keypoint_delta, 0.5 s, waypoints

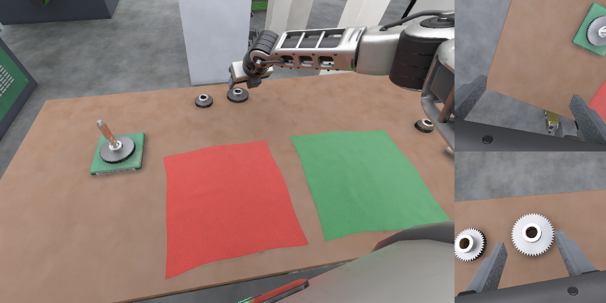R 47 405 597, -20 80 57, 95 0 32, 65. L -461 180 187, 0 100 0, 95 0 32, 110. Base. Head -19 52. Camera 1332, 0 79 61, 100 0 0

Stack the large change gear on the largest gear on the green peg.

R492541524513501506486500496 B500500500 E500500
